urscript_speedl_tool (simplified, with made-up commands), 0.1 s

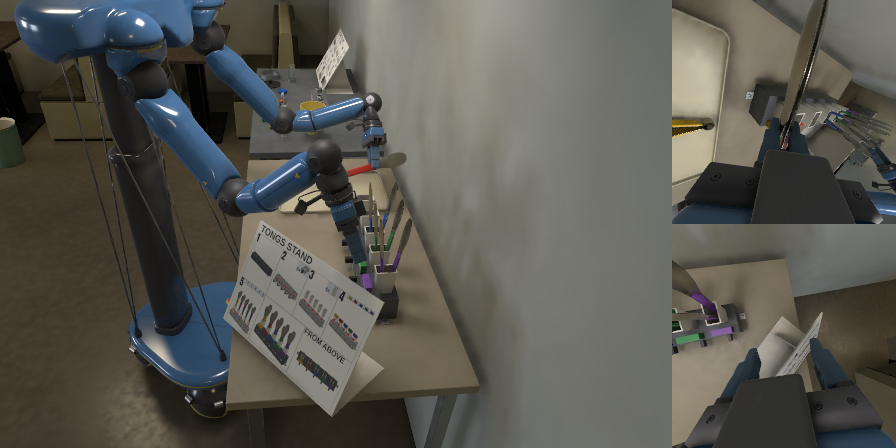R 74 661 829, 36 91 -22, 6 -26 -96, 71. L 162 784 1451, 6 75 -66, 25 -65 -72, 15. Base. Camera 992, 2 58 81, 100 -4 0

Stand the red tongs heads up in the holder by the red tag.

right: speedl(in_tool([0.000, 0.000, 0.000, 0.00, 0.00, 0.00]), a=5)
right: rq_move(62)
left: speedl(in_tool([-0.023, 0.088, 0.005, -0.27, -0.03, 0.69]), a=5)
left: rq_move(234)
set_base([0.000, 0.000, 0.00])
